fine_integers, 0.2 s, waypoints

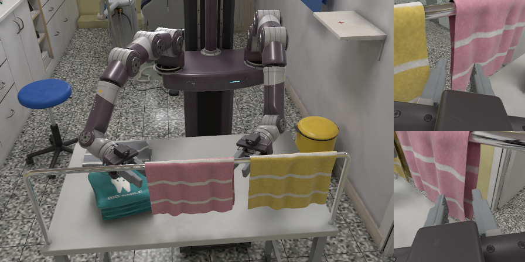R 692 -282 994, 69 71 -15, 72 -68 14, 37. L 690 -16 1001, 75 -64 -14, -66 -74 -15, 37. Base. Camera 1493 -202 1696, -82 7 -57, 9 100 -1
69235,-28241,99404,-18801,-9464,-17189,3701,69035,-1592,100133,19371,-8905,17896,3673,0,0,0

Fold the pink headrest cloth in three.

70966,-26546,99060,-18838,-9408,-17222,3701,70852,-2989,99914,19413,-8865,17926,3673,-3,25,-1
